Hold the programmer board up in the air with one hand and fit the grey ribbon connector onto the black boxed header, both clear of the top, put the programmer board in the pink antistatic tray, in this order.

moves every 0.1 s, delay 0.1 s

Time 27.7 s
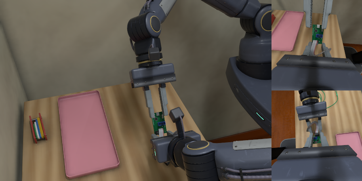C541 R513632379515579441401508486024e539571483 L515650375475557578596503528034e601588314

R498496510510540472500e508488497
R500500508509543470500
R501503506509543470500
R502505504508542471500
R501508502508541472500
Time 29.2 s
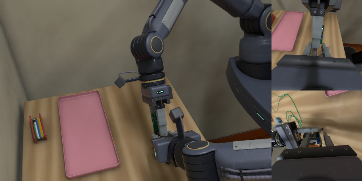C541 R515647375516582444479558579046e541569471 L515650376475557578596503528034e601588314

hold
hold
hold
R501500501500500500460
R501500501500500500460
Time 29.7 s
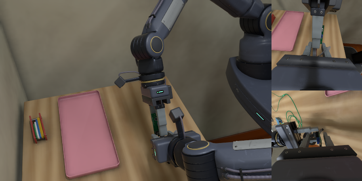C541 R515647375516582444479558579046e541569471 L515650375475557578596503528034e601588314

R501499501500500500460
R500499501
R500500501500500500466
hold
hold
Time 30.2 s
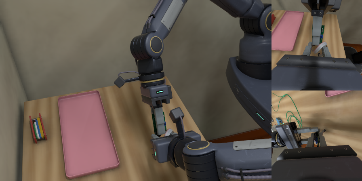C541 R515647375516581444479558579016e541569471 L515650375475557578596503528034e601588314

hold
hold
hold
hold
hold
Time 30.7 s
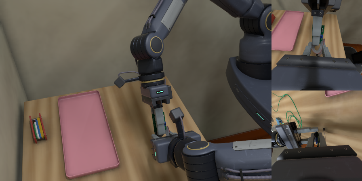C541 R515647375515582444479558579015e541569471 L515650375475557578596503528034e601588314

hold
hold
hold
hold
hold
